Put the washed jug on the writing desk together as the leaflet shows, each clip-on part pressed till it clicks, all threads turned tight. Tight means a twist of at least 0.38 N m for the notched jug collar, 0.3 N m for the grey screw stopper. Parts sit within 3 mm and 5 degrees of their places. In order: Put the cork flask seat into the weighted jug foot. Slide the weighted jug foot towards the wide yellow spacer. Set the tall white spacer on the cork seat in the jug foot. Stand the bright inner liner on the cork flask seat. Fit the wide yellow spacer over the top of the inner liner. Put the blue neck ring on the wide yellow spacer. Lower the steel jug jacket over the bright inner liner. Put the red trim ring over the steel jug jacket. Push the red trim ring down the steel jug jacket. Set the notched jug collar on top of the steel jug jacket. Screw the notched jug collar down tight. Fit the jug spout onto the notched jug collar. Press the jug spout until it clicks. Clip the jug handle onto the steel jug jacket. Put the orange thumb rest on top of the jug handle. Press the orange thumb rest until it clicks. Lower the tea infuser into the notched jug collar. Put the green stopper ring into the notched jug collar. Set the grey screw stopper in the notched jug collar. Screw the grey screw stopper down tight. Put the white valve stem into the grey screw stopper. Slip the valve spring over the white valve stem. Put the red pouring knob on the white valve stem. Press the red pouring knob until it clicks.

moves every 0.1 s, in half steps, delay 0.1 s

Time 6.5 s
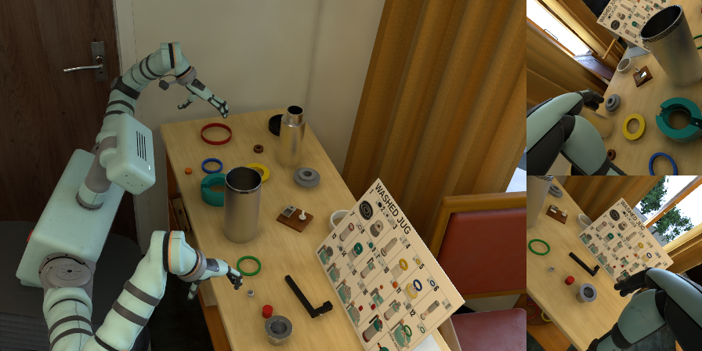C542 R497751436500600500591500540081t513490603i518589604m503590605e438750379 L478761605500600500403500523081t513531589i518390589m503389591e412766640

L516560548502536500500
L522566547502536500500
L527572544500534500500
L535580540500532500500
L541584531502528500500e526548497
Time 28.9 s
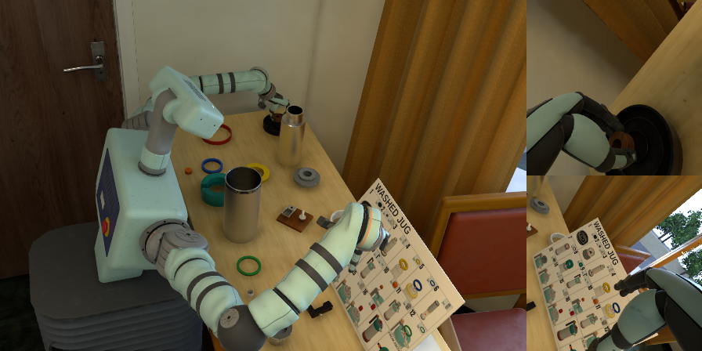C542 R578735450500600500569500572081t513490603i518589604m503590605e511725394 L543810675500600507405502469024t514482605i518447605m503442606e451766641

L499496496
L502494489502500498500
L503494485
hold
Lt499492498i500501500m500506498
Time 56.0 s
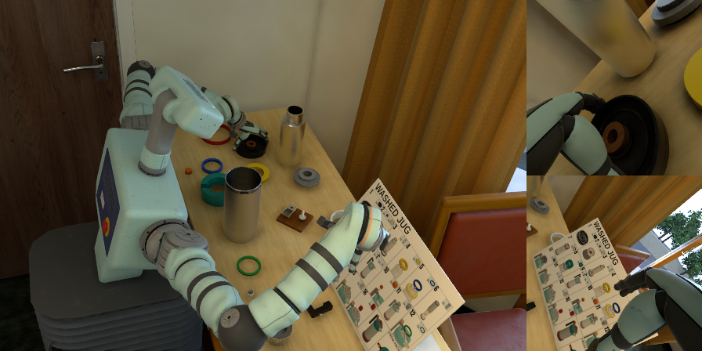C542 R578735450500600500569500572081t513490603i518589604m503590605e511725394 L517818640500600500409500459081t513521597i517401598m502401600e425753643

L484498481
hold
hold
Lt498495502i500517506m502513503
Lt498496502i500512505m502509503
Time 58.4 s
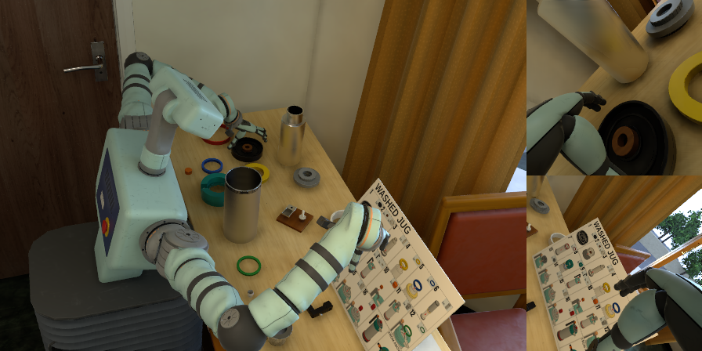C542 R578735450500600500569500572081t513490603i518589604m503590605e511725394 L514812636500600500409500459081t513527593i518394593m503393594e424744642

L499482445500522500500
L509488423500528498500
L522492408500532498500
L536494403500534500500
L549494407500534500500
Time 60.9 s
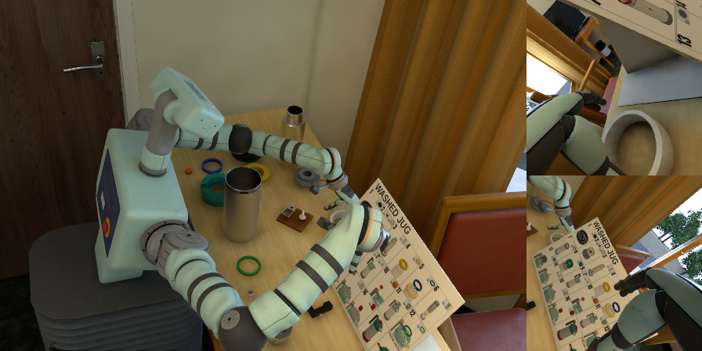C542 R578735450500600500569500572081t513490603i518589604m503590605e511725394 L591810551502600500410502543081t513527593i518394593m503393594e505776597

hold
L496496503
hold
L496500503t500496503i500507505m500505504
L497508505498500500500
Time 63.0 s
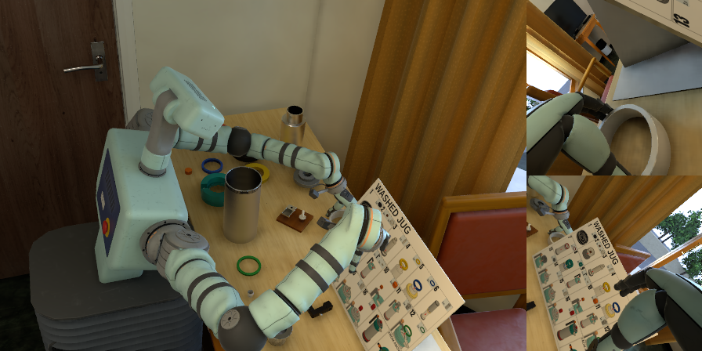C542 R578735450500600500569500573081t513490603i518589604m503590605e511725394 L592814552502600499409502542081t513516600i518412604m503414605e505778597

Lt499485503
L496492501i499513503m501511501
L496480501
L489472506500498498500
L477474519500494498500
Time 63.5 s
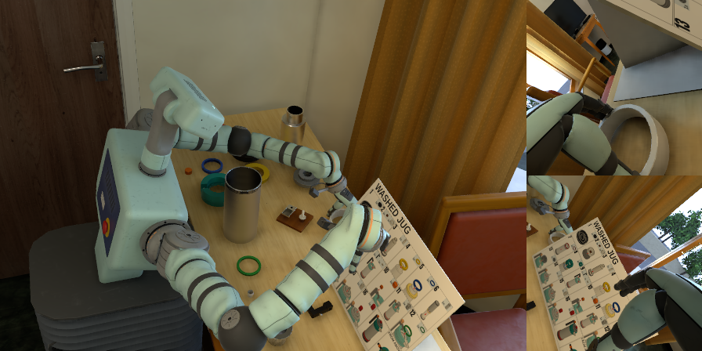C542 R578735450500600500569500572081t513490603i518589604m503590605e511725394 L591813552501600499409502542081t514514602i518411604m503413605e505777597

L462476534500492500500
L446472547498490500500
L436468558498490500500t498486503
L429466565500490502500
L426470568500492502500
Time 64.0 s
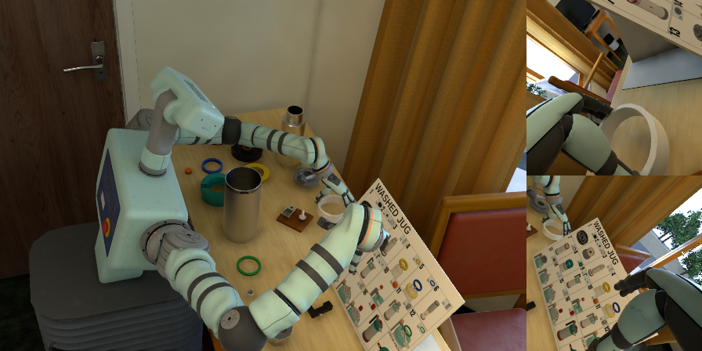C542 R578735450500600500569500573081t513490603i518589604m503590605e511725393 L580806562503600499406503535081t514514601i518411604m503413605e496777611

L426472570500494502500
L427478572500496502500
L427484572
L427490572498502502500
L427494574498506502500e415490545
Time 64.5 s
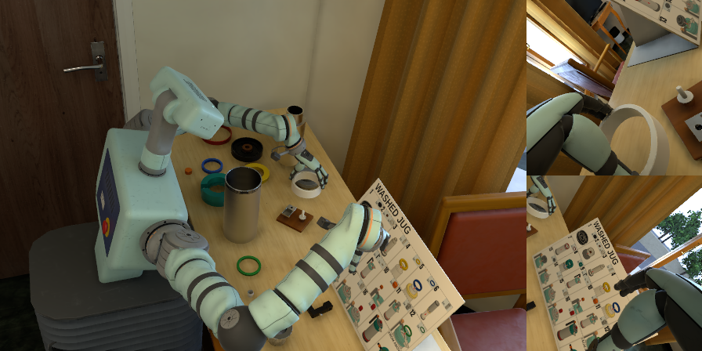C542 R578735450500600500569500572081t513490603i518589604m503590605e511725393 L560800581503600499405503530081t513514601i518412604m503413605e478773630

L431498571500508500500
L435502564500508500500t499487503
L447502553500508502500
L465500538500506502500
L480500522500504502500
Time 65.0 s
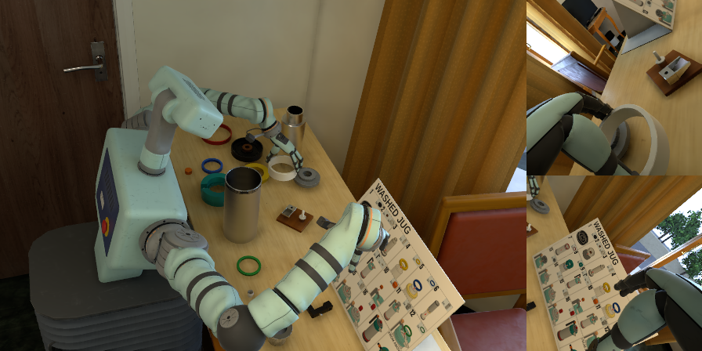C542 R578735450500600500569500572081t513490603i518589604m503590605e511725393 L542800600502600499407503537081t513514601i518412604m503413605e453769640

L490498510
hold
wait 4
L498498500
hold
L498498500t499488503i499513503
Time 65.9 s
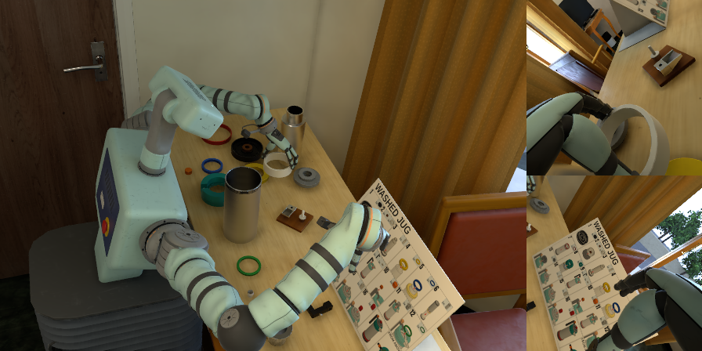C542 R578735450500600500569500572081t513490603i518589604m503590605e511725394 L540801602501600499407502538081t513514601i518412604m503413605e451768641

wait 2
R496494499 L498496500
R494484499e504496501 L498484500500500498500e502486500
R494468499500500498500e504482501 L498466498e498460498
R493452497e507470503 L496452499e497442495
R493444497e511466504 L496442499502500498500e498436492
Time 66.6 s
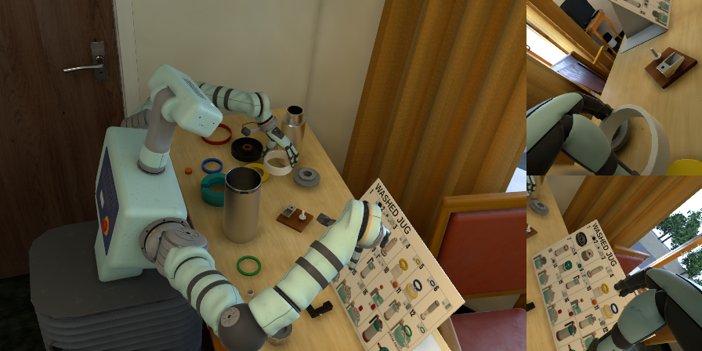C542 R578731450500600500569500573081t513490603i518589604m503590605e511723394 L540797602502600499407502538081t513515601i518413605m503414606e451763641

R496446499502500500500e514468507 L496444499e498440492
R498456502e509468506 L498454500e500452492
R502466502e507470505 L500464500e502462491
R502466502e507472505 L500466500e502462491
R500464500e507470507 L498466500e500462492
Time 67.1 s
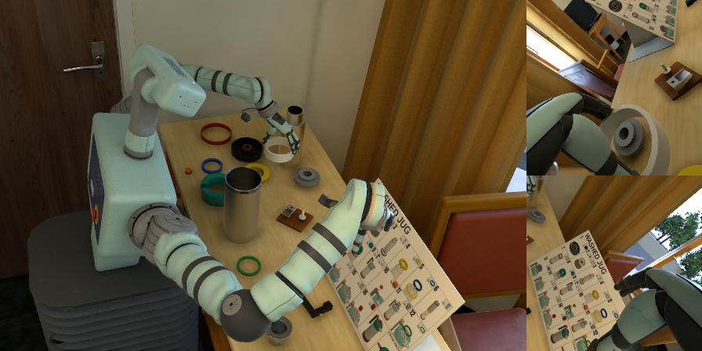C542 R577718449501600501569499572081t513490603i518589604m503590605e512713394 L540784602503600499407503538081t513515601i518413605m503414606e450748639

R498466500498500500500e507470507 L498468500498500500500e502464491
R498478502e505474505 L498478500498500502500e504468489
R502492502e502484502 Le504480491
L500500500
hold
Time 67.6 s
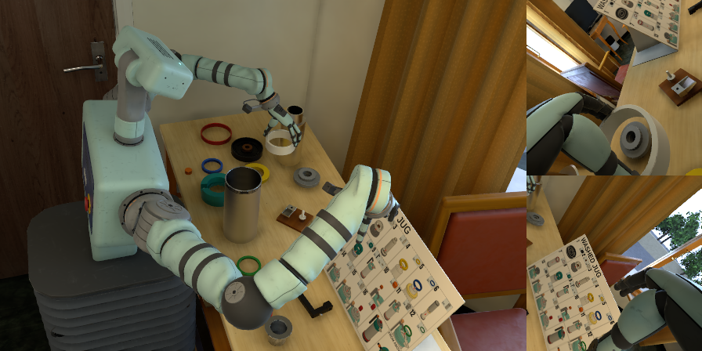C542 R578712450500600500569500573081t513490603i518589604m503590605e513705395 L540777602502600499407502537081t513515601i518413605m503414606e449738637

hold
R496494501500500500500
B499499500
B495492500
R495496497 B487480500
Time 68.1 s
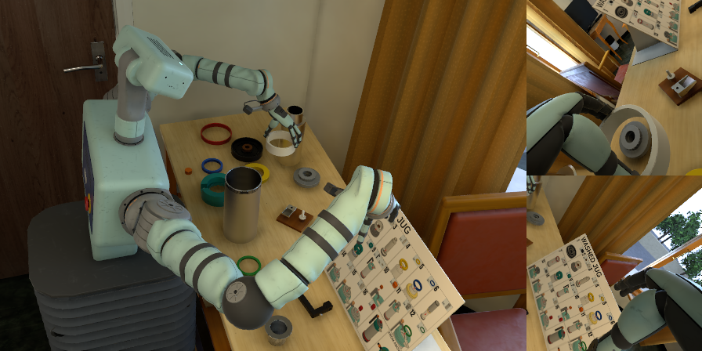C542 R578712450500600500569500573081t513490603i518589604m503590605e513705395 L540778602502600499407502537081t513515601i518413605m503414606e449738637

B480468500
B475461499
Lt500488503i499513503 B475461499
B479467499
B488480500
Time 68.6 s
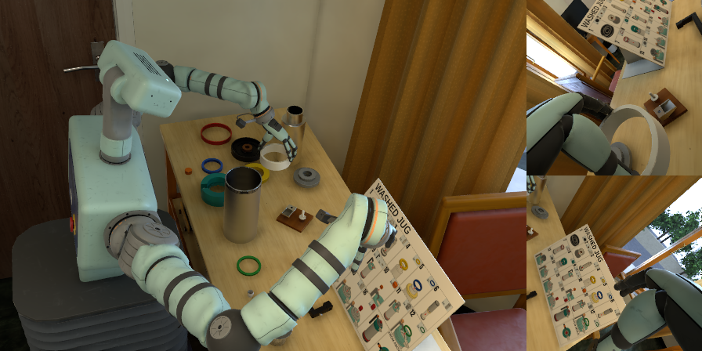C542 R572712429500600500569500572081t513490603i518589604m503590605e507705375 L535777581502600499407502538081t513515601i518413605m503414606e444738618

hold
hold
hold
hold
hold
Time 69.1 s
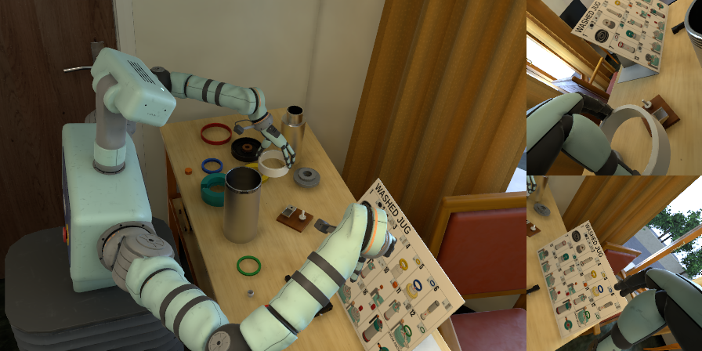C542 R572712427500600499569501573081t513490603i518589604m503590605e507706370 L535779578501600498407502538081t514515601i518413605m503414606e443739612

hold
hold
hold
hold
hold
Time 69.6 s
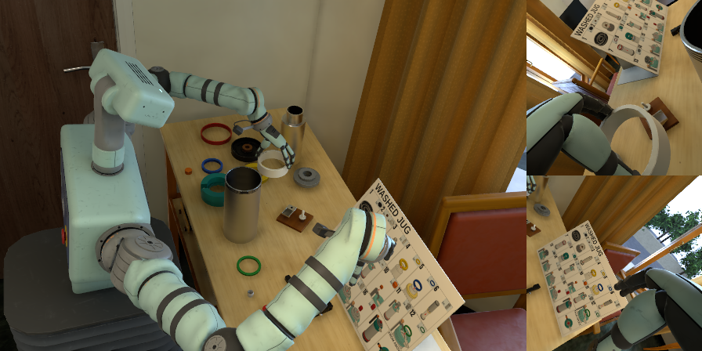C542 R572712424500600500569500573081t513490603i518589604m503590605e506705370 L534778576502600499407502538081t514515601i518413605m503414606e443738612

L495498505500498500500
L491502514
L484512534500494500500t498488503i499514503
L480522555500490500500
L476530572500490500500
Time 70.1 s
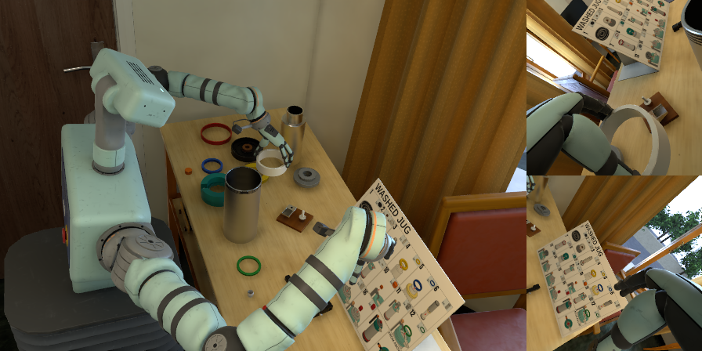C542 R572712424500600500569500573081t513490603i518589604m503590605e506705370 L533780580502600499406502535081t514515601i518413605m503414606e441738613

L472534583500490500500
L471534587502492500500
L468536586502496500500
L468536586
L470534586
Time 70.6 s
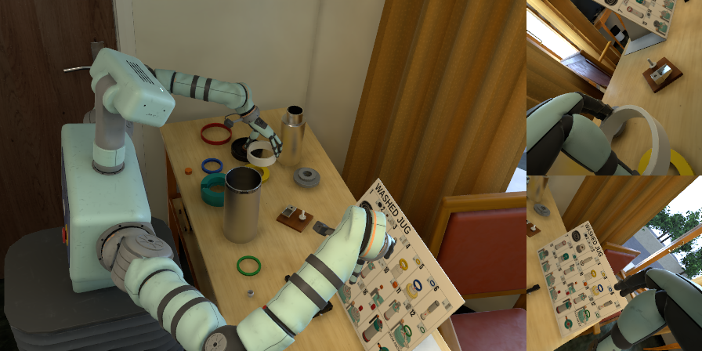C542 R572712425500600500569500573081t513490603i518589604m503590605e506705370 L524791605502600499404502528081t513516601i518413605m503414606e429740614

L471534587500502500500
L470534586500506500500
L471532581502508500500
L474528575502508500500
L479522557502508500500
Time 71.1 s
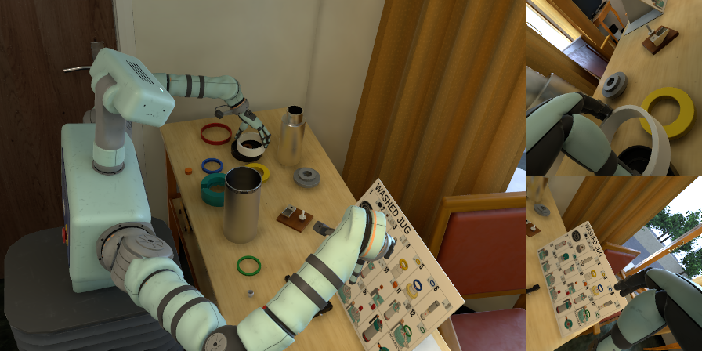C542 R572712425500600500569500573081t513490603i518589604m503590605e506705370 L517800627502600498405503532081t513516601i518413605m503414606e428745613

L485516540502508500500
L492516522
L497516507
L498508498
hold
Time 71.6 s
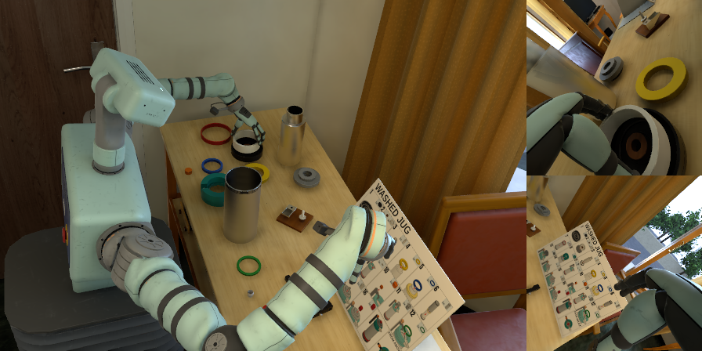C542 R572712425500600500569500573081t513490603i518589604m503590605e506705370 L514807637502600498407503537081t513516601i518413605m503414606e432750611

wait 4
L500496498
hold
hold
hold
L500498498
L501502496498500502500
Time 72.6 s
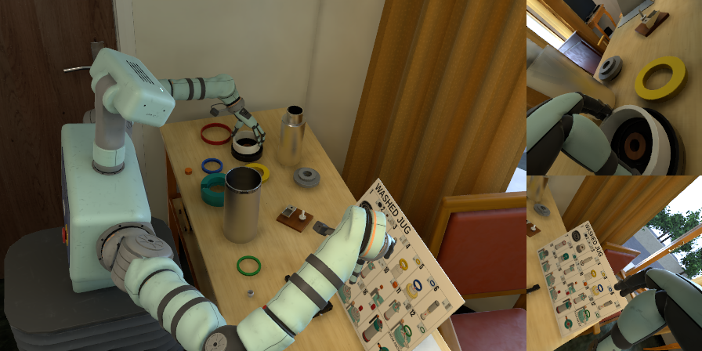C542 R572712425500600500569500573081t513490603i518589604m503590605e506705370 L514807637502600499407502537081t513515601i518413605m503414606e432750611

L501506496499500504500
L503506495499500504500
L502506498
L500508498
L498508498
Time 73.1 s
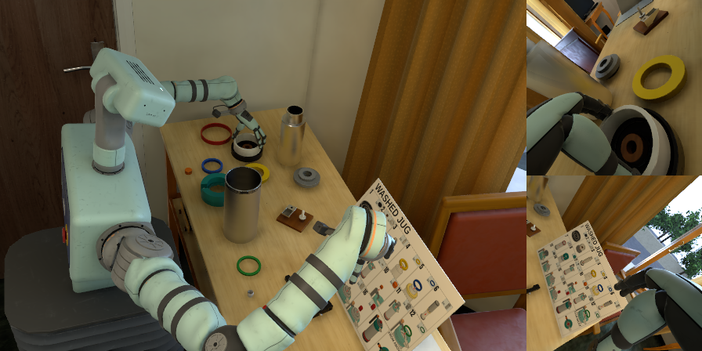C542 R572712425500600500569500573081t513490603i518589604m503590605e506705370 L515809636499600498407500537081t513515601i518413605m503414606e434751610

L498506498
L498506498
hold
hold
Lt499492502i499510502m501507501
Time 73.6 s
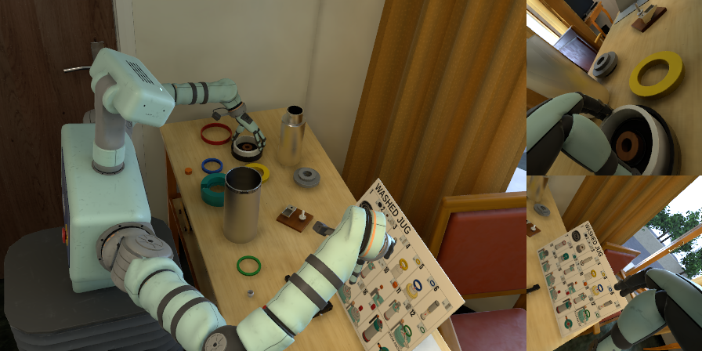C542 R572712424500600500569500573081t513490603i518589604m503590605e506705370 L515812636499600498407500537081t514515601i518412605m503413606e435752610

Lt500498501i500503501m500502500
Lt500501500i500499500m500499500
Lt500501499i500499500m500499500
L498498500t500500499i500499499m500498500
Lt500501499i500498499m500497499
Lt500504497i500492495m500492496
Lt499505496i500489493m500491495
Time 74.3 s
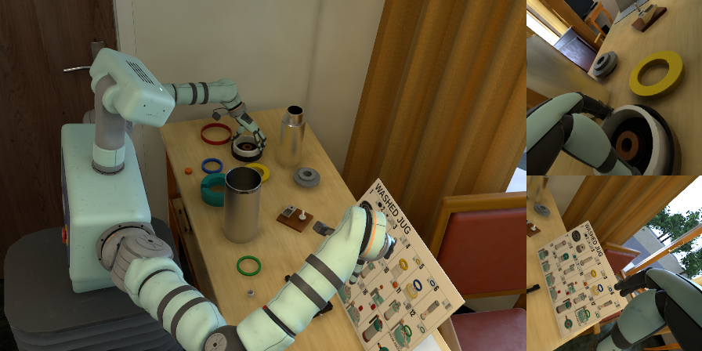C542 R572712424500600500569500573081t513490603i518589604m503590605e506705370 L515812636499600498407500537081t513520599i518410604m503409604e435752610

Lt498504497i500489492m500493496
Lt499499500i500496496
Lt500497502i500499500
Lt501496502i500501502
R498498498
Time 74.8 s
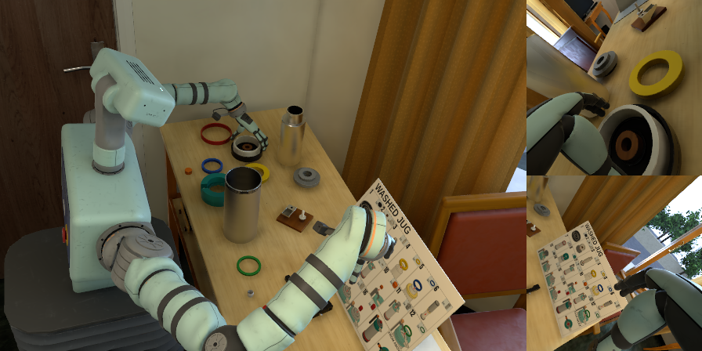C542 R572712425500600500569500573081t513490603i518589604m503590605e506705370 L515812636499600498407500537081t512521598i518401598m503402601e435752610

hold
Li500501500
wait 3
L498494498
L498478498
L498462498
L498456500
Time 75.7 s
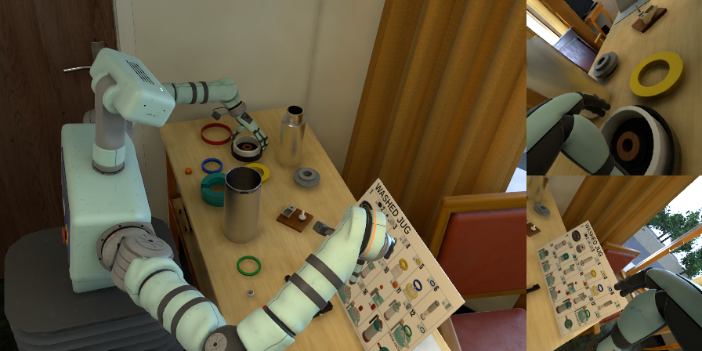C542 R572712425500600500569500573081t513490603i518589604m503590605e506705370 L515810636499600498407500537081t513519599i518402599m503402600e434751610

L498462498
L498478498
hold
L500496500
hold
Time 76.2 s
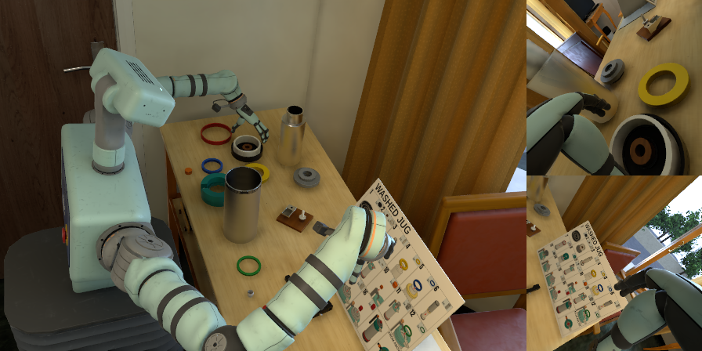C542 R572712425500600500569500573081t513490603i518589604m503590605e506705370 L515803636499600498407500537081t513519599i518402599m503402600e433748612

L498496498t500498501i500503502m500503502
L498492498t500492504i500509505m500509505
L498482502t500489505i500512506m500512504
L502460508500492500500i500511504m500511503
L504438511500484500500t500492503i500504502m500504501
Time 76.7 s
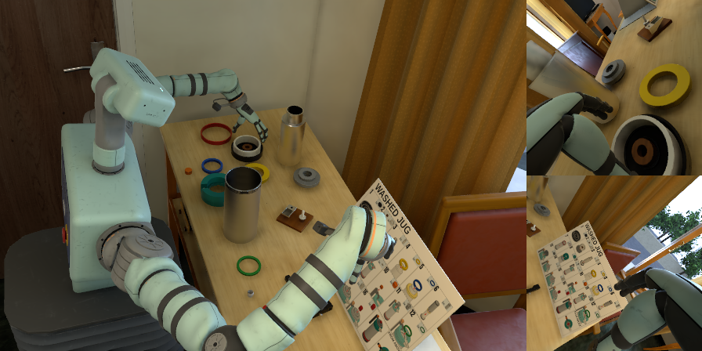C542 R572712425500600500569500573081t513490603i518589604m503590605e506705370 L515801637499600498407500536081t513511603i518411604m503412605e432746612

L509416513502476500500t500498501i500503500m500503500
L513404514502470500500
L521398512500468498500t500499500
L528400507500468500500t500496501i500502500
L538408498502470500500t500489502i500506501m500503500
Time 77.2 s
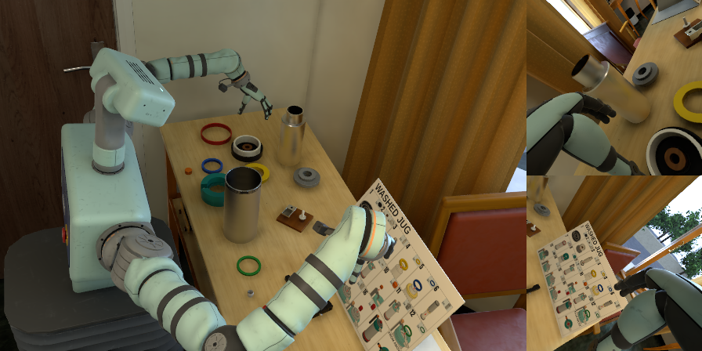C542 R571712425500600500569500572081t513490603i518589604m503590605e506705370 L520777641500600498401500511078t513506604i518417605m503416605e431732615

L553418491502470500500t500499500i500499500m500500501
L567436480500470500500i500498500
L578454470502470500500m500499500
L582474463502472500500
L578490462502474500500
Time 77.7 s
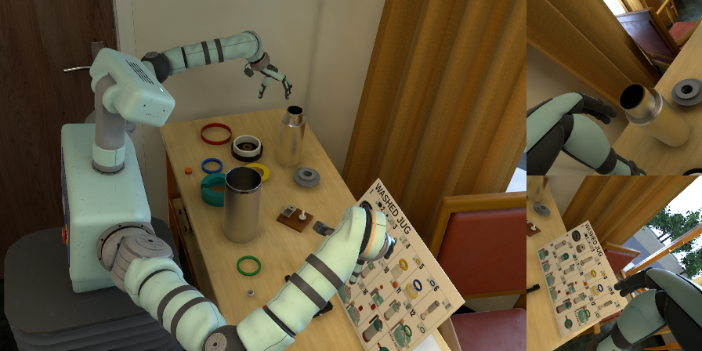C542 R572712425500600500569500572081t513490603i518589604m503590605e506705370 L535760637500600499401499485075t513504605i518417605m503416606e443727613

L562500465502480498500
L544508475502486498500
L522514485e526502489
L505516495
L498510498
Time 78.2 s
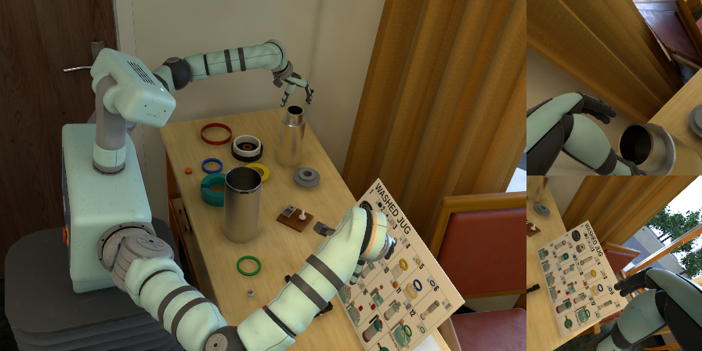C542 R572712424500600500569500573081t513490603i518589604m503590605e506705370 L551761630500600500405500468075t513505605i518417605m503417605e457727608

hold
hold
L498500498m500501500
L498512498t500496500i500505500m500505500
L498526498498500500500
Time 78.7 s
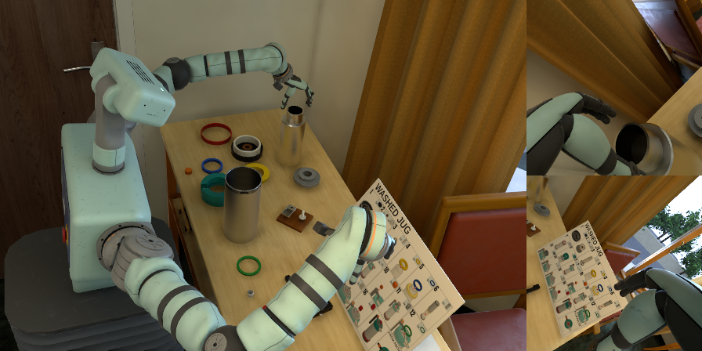C542 R572712424500600500569500572081t513490603i518589604m503590605e506705370 L551763630500600500405500469075t513505605i518417605m503417605e457728608

L498532498t500496500i500504500m500505500
L498530500t500496500i500504500m500505500
L496516501t500496500i500505500m500505500
L498502498t500496500m500505500
Lt500496500i500504500m500505500
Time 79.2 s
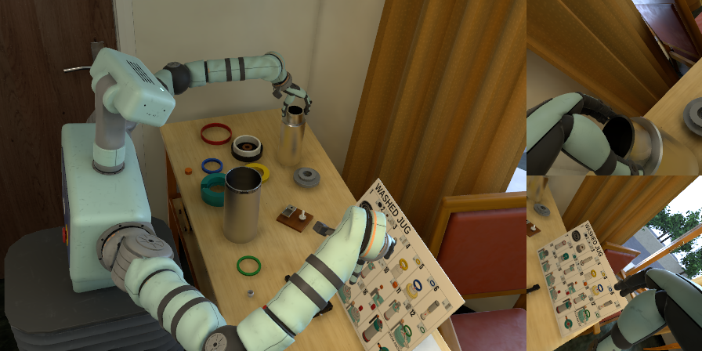C542 R572712425500600500569500573081t513490603i518589604m503590605e506705370 L551771630500600499405500469061t513498605i518424605m503425605e457731608

Lt500496500i500505500m500505500
Lt500496500m500505500
Lt500496500i500505500m500505500
Lt500496500i500503500m500501500
Lt501484499i500510499m500505499
Lt502472496i499516498m500508498
Lt502469494i499519497m500510498
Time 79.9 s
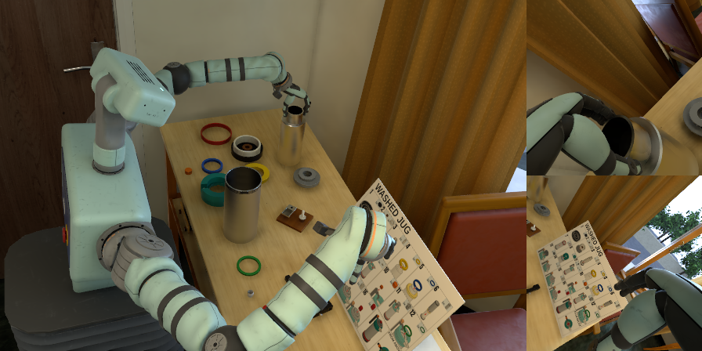C542 R572712425500600500569500573081t513490603i518589604m503590605e506705370 L551771629500600499405500469050t513493605i518431605m503431605e457732608

Lt502469493i499521496m500512497
hold
L498494498
L496484499m501512498
L494470501
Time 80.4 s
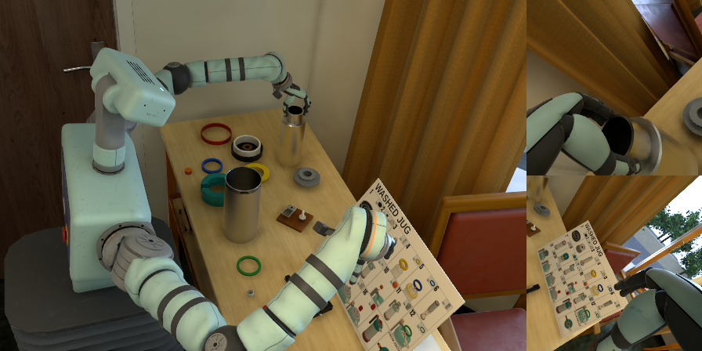C542 R572712425500600500569500573081t513490603i518589604m503590605e506705370 L551771629500600499405500469048t513492605i517431605m503431605e457732608

L484458501500498500500
L470450504502496500500
L449442510500496500500
L431440514500496500500
L418450516
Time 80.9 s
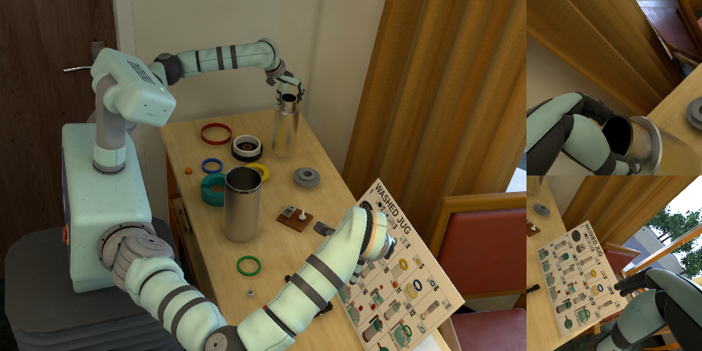C542 R572712425500600500569500573081t513490603i518589604m503590605e506705369 L543759631500600500406500466048t513492604i517431605m503431605e450726611

L411466516
L409488516498502500500
L411504516
L427510513498504500500
L449510508
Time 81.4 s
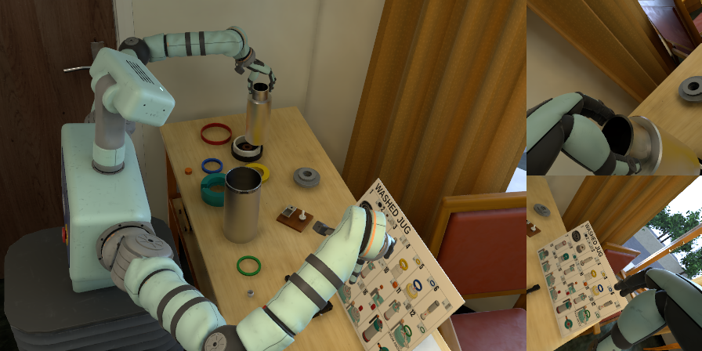C542 R572712425500600500569500573081t513490603i518589604m503590605e506705370 L520755635500600500406500467048t513492604i517431605m503431605e427717615

L470514504
L488516502500502500500t500469493i500521496
L496510501
L498500498
hold
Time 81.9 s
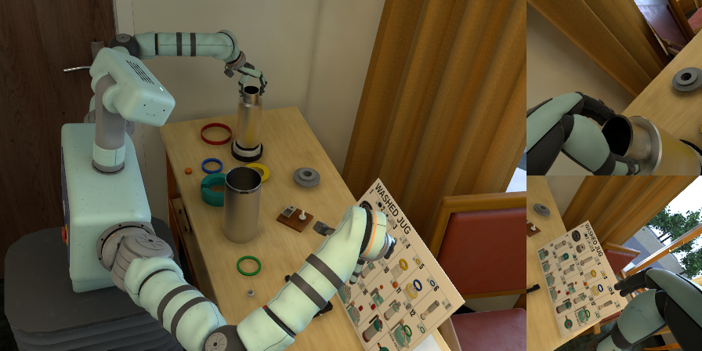C542 R572712425500600500569500573081t513490603i518589604m503590605e506705370 L515759637501600500405500469048t511492604i518431605m503431605e420715615

hold
Lt503470494
hold
L499496496
L499498494
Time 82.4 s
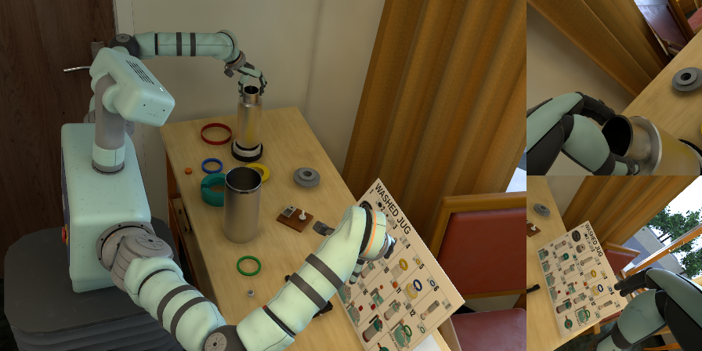C542 R572712425500600500569500573081t513490603i518589604m503590605e506705370 L514759636501600500405500469048t511492604i518431605m503431606e420715615

L497502496
L498506498t504469494
L498506498
L498506498
L498506498
